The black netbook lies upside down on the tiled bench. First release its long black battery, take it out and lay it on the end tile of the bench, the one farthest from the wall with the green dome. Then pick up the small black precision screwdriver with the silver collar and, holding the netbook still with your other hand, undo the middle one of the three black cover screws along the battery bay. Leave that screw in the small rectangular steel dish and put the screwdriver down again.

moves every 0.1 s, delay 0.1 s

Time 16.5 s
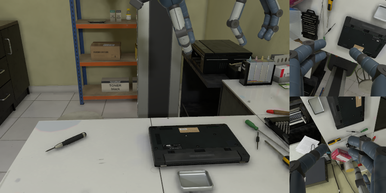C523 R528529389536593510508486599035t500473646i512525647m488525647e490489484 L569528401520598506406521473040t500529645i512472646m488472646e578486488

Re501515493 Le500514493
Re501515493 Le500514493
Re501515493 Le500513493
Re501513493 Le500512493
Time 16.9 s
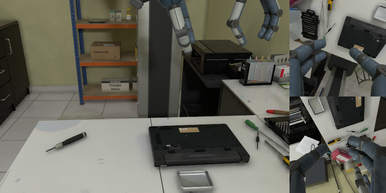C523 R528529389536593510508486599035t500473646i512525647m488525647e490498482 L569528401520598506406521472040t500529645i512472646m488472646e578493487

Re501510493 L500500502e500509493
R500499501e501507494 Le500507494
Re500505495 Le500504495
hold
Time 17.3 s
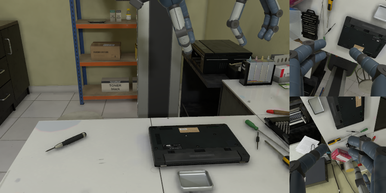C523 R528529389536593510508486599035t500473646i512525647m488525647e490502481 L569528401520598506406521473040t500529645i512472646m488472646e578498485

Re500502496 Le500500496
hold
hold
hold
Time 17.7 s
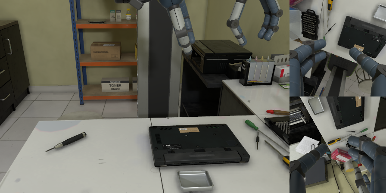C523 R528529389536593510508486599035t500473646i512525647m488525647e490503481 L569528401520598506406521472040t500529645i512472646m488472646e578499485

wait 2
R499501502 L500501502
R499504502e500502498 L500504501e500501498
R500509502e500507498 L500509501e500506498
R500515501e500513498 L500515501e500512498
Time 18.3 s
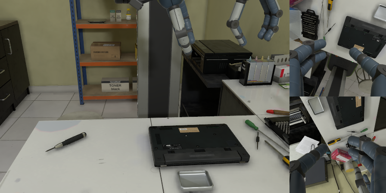C523 R528530389536593511508486599035t500473646i512525647m488525647e490503481 L569528401520598506406521472040t500529645i512472646m488472646e578499485

R500520501e500518498 L500520501e500518498
R500526501e500522498 L500526502e500523499
R500531502e500525499 L500531502e500525499
R500531502e500525499 L500531502e500525500
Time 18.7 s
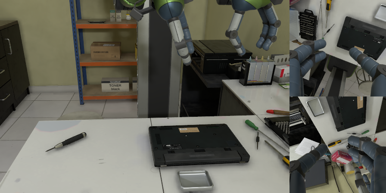C523 R528536389536593511508486599035t500473646i512525647m488525647e490510481 L569535401520598506406521472040t500529645i512472646m488472646e578505485

R500529502e500524499 L500529502e500524499
R500526502e500523498 L500526502e500523498
R500524502e500522498 L500524502e500522498
R500523501e500522498 L500523501e500521498
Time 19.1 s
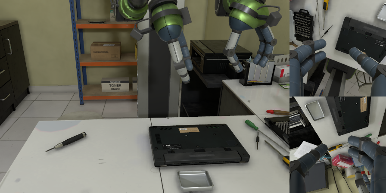C523 R528546389536593511508486599035t500473646i512525647m488525647e490519481 L569545401520598506406521472040t500529645i512472646m488472646e578514485

R500524501e500522498 L500524501e500522498
R499525501e500523498 L500524501e500522498
R499526501e500524498 L500526502e500523498
R499525501e500523498 L500525502e500523498
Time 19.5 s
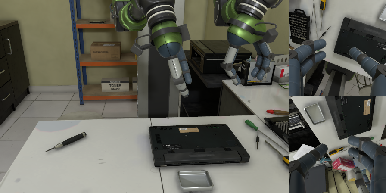C523 R528555389536593511508486599035t500473646i512525647m488525647e490527481 L569553401520598506406521472040t500529645i512472646m488472646e578523485

R500525502e500523498 L499525502e500523498
R500524502e500522498 L499524501e500522498
R500525502e500523498 L500525501e500522498
R500524501e500523498 L500525501e500522498
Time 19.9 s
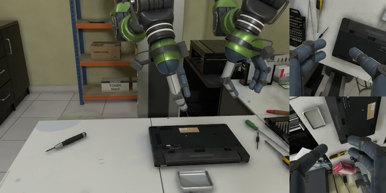C523 R528564389536593511508486599035t500473646i512525647m488525647e490536481 L569562401520598506406521472040t500529645i512472646m488472646e578532485

R500525501e500523498 L500526502e500523498
R500524501e500522498 L500524502e500523498
R500524502e500523498 L500524502e500522498
R500524502e500523498 L500524501e500522498
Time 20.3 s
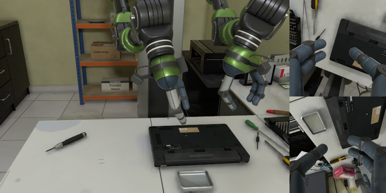C523 R528572389536593511508486599035t500473646i512525647m488525647e490544481 L569571401520598506406521472040t500529645i512472646m488472646e578540485

R500525502e500523498 L500525501e500523498
R500526501e500523498 L500525501e500523498
R500526501e500523498 L500525501e500523498
R500525501e500523498 L500525502e500523498
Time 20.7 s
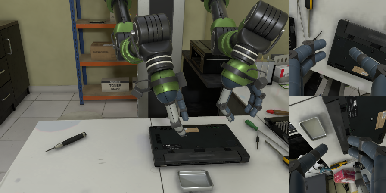C523 R528581389536593511508486599035t500473646i512525647m488525647e490553481 L569579401520598506406521472040t500529645i512472646m488472646e578549485

R500524501e500523498 L500524502e500523498
R500521501e500522497 L500522502e500522498
R500516501e500519497 L500517501e500519497
R500510501e500513497 L500511501e500512497
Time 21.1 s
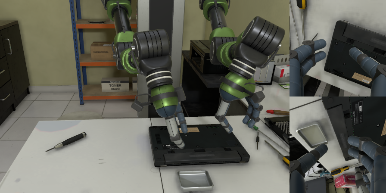C523 R528590389536593511508486599035t500473646i512525647m488525647e490563481 L569589401520598506406521473040t500529645i512472646m488472646e578559485

hold
R499501502
hold
hold
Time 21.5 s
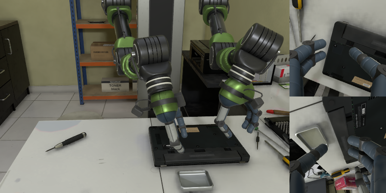C523 R528592389536593510508486599035t500473646i512525647m488525647e490565481 L569590401520598506406521472040t500529645i512472646m488472646e578561485

hold
R500503502 L500503502
R500507503 L499507503
R500514505 L499514504
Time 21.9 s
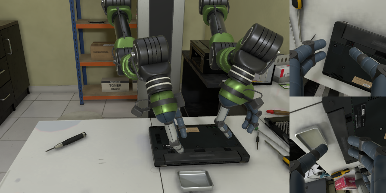C523 R527592389536593511508486599035t500473646i512525647m488525647e490566481 L569591401520598506406521472040t500529645i512472646m488472646e578561485

R499520506 L499520505
R499523507 L499523506
R499523506 L499523506
R499518505 L499519505
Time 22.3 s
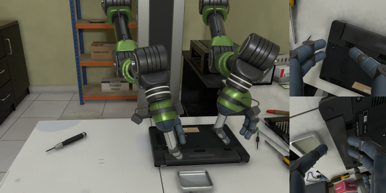C523 R527599390536593511508486599035t500473646i512525647m488525647e490569483 L568598403520598506406521472040t500529645i512472646m488472646e578565487

R500514504 L500513503
R500508502 L500508502
R500505501 L500505501
hold
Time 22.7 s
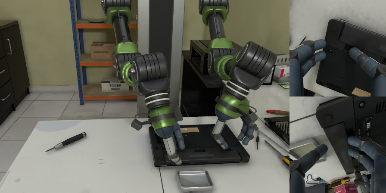C523 R527603391536593510508486599035t500473646i512525646m488525647e489572484 L568602403520598505406521472040t500529645i512472646m488472646e578568488

R500504501
hold
hold
R499504501 L503503501t500502501
R497504501i500500501 L504503501
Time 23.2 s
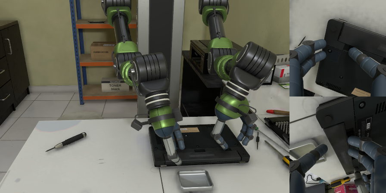C523 R527603391536593511508486599035t500473646i512526646m488525647e489571484 L568602403520598505406520472039t500528645i512472646m488472646e578568488

R494504501 L507503502
R492504501 L509503502t500502501
R491504500 L511504502501500499500
R491504500 L510503502
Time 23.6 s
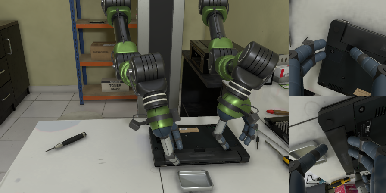C523 R525603391537592511508486599035t500473646i512525646m488525647e489572484 L570602403519598505406520472040t500529646i512472646m488472646e579568488

hold
Ri500500501
R497504501 Lt500498500
L501504501t500497500
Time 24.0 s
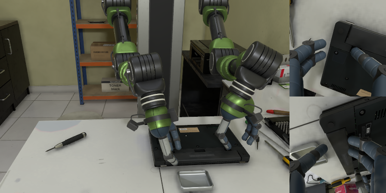C523 R525603391537592511508486599035t500473646i512526647m488525647e488572484 L571602404519598505406520473043t500532646i512472646m488472646e580568488

hold
Lt500496500
hold
Ri500499501 Lt500496500
L502503501
Lt500496500
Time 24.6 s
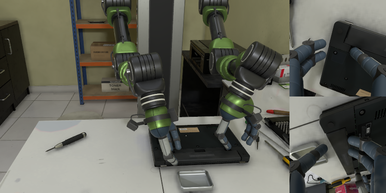C523 R525603391537592511508485599035t500473646i512526647m488525647e488572484 L571602404519598505406520473041t500530646i512472646m488472646e579568488

R497503501
R497501501
R499498502 Lt500496499
R503493502
R510490502500499499500
R521489502502499496500 Lt500496500
R531492503503499493500i500500499
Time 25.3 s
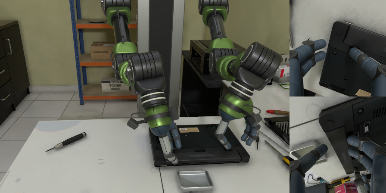C523 R525601391537592511508486599034t500473646i512525648m488525647e489572484 L570602403519598506406520473040t500529645i512472646m488472646e579568488

R537496503505498491500
R538499502506497489500 L503503502
R535502502506497488500i500501500
R529505502505498489500
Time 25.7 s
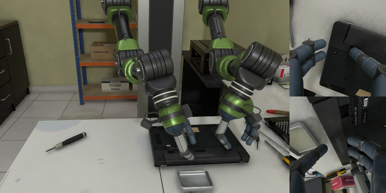C523 R538600392546587517503479598034t500473646i512525647m488525647e492566481 L571602403519598506406520473041t500530646i512472646m488472646e579568488

R521509502504499491500
R513511502502499494500
R506512501501499496500
R502510501
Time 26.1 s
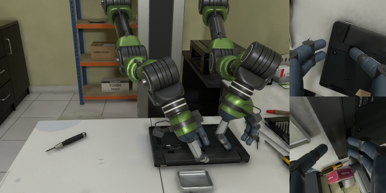C523 R545602392554582522499474597035t500473646i512525647m488525647e493564480 L571602403519598505406520473041t500529646i512472646m488472646e579568488

R501508501
R500505501
Lt500495499
hold
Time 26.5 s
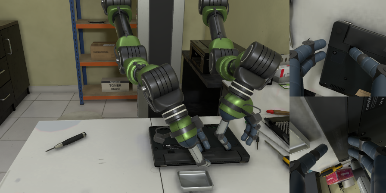C523 R545605393555580523498474597035t500473646i512526647m488525647e493564481 L570602403519598505406520473040t500529646i512472646m488472646e579568488

hold
R500500500
R501500499i500499500 Lt500496500
R501500497
R501500496
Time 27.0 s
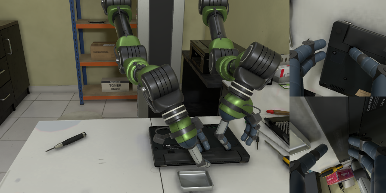C523 R545605392555580523498474597035t500473646i512527647m488525647e493564480 L570602403519598505406520473040t500529645i512472646m488472646e579568488

R501500494i500496499
R501500494
R501500494i500492499
R501500495i500490498
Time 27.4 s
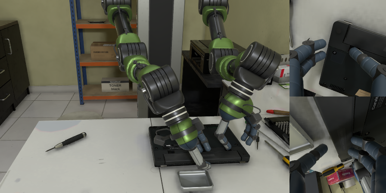C523 R545605390555580523498474596038t500473646i512533647m488525647e493560478 L571602403519598505406520473040t500529646i512472646m488472646e579568488

Ri500487498
Ri500485497
Ri500483497
Ri500481496
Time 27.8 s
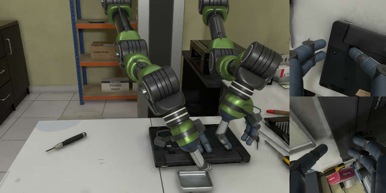C523 R546605390555580523498473596039t500473646i512534648m488525647e493558478 L571602403519598505406520473040t500529646i512472646m488472646e579568488

Ri500480496
Rt500500499i500479495 Lt500497500
Ri500485496
L503503502
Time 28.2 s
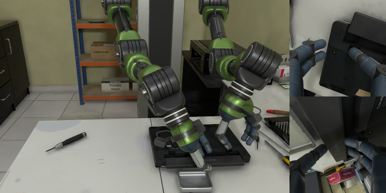C523 R546606389555581523498474597032t500473646i512519645m488525647e493558477 L571602403519598505406520473039t500528645i512472646m488472646e579568488

R500499500t500501500i500495499
R500499499i500497499 Lt500498500
Rt500502500i500498500
Ri500499500
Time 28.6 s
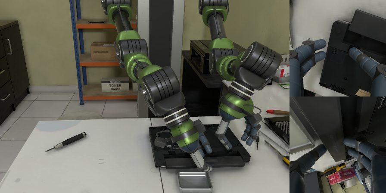C523 R546606389555581522498474597033t500472646i512518645m488525647e493558477 L571602403519598505406520473040t500528646i512472646m488472646e579568488

Rt500503500i500501500
R500500501i500501500
Ri500502501
Ri500502501
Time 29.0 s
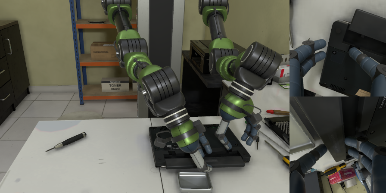C523 R546606388555581522498474597032t500473646i512521646m488525647e493557477 L571602403519598505406520473039t500528646i512472646m488472646e579568488

Ri500503501 Lt500499500
hold
R500499502i500503500
R500498503
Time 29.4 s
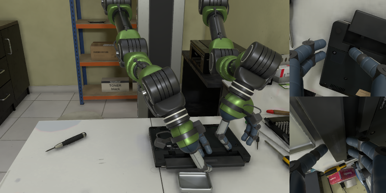C523 R546606388555581522498474597033t500474646i512523646m488525647e493557477 L571602403519598505406520473040t500529645i512472646m488472646e579568488

Rt500501499i500502500
hold
Rt500500499
R501499502
hold
Rt500499501
R500500502t500497501i500502500m500502500
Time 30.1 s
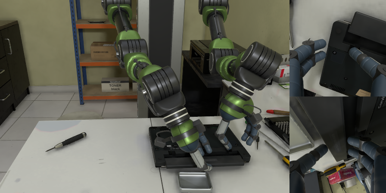C523 R546605389555581522498474597034t500474645i512525646m488525647e493558477 L571602403519598505406520473040t500529645i512472646m488472646e579568488

R500500503 Lt500499500
R500501504
R500502504
R500503503
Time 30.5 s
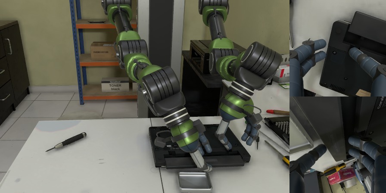C523 R546606389555581522498474597038t500471646i512527646m488527647e493559478 L571602403519598506406520473040t500529645i512472646m488472646e579568488

R500503503
R500502502t500501500
R500502502
hold
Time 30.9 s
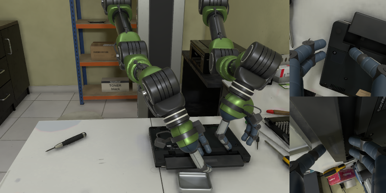C523 R546607390555581522498474597039t500471646i512527646m488527647e493559478 L571602403519598505406520473040t500529645i512472646m488472646e579568488

hold
Ri500492501m500491500
Rt500503499i500499500m500498499
Rt500509498i500494499m500494499
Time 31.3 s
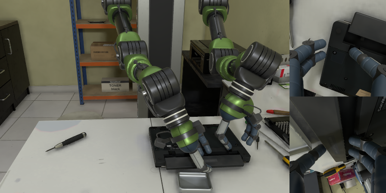C523 R546606390555581522498474597036t500471646i512527647m488523647e493559478 L571602403519598505406520473040t500529645i512472646m488472646e579568488

Rt500516495i500490496m500492497
Rt500519493i500486495m500488496
Rt500514495
Rt500514496i500484496m500491498 Lt500499501
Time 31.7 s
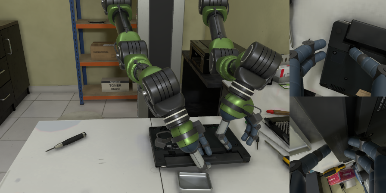C523 R546607390555580523498474597022t500481643i512525646m488516644e493559478 L571602403519598505406520473040t500529645i512472646m488472646e579568488

Rt500513496i500483496m500494499
hold
Rt500514495i500481495m500494499
Lt500499500
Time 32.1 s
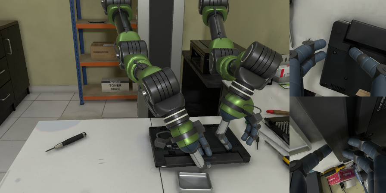C523 R546606390555580523498474597021t500481643i512524646m488515644e493559478 L571602403519598505406520473040t500529646i512472646m488472646e579568488

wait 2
R500500501
R500499501
R500495501
R499490500
R496483500t500510497i500484495m500500501
R491478499m500503501
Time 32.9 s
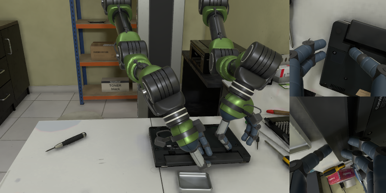C523 R546605389555580523498474597019t500482643i512525647m488512644e493559478 L571602403519598506406520473040t500529646i512472646m488472646e579568488

R479476499500501500500i500482494m500503501
R466478499t500513496i500481494m500501501
R450483498500503501500t500513495m500494498 L501503502
R442488497500505500500t500510496i500492498m500489496 L498503501
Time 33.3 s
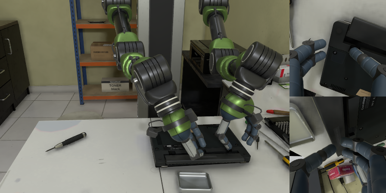C523 R539598389555580522499474597004t500491641i512510642m488514645e491560478 L571602403519598505406520473040t500529646i512472646m488472646e579568488

R438493496500507500500t500490505i500508505m500503502 L496503501
R454497497
R475498499500503500500m500509504 L498502502
Lt500503500
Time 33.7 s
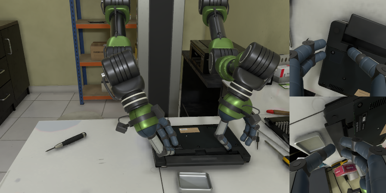C523 R521596387557580518506474597011t500485644i512514646m488514646e481564478 L570602403520598506406521473037t500526645i512472646m488472646e579568488

hold
Lt500503501
Lt500503501
R501499501500500501500t500494500i500506500m500506500 L500499501500500500500
R506500502499498504500t500491500i500509500m500509500 L500497501
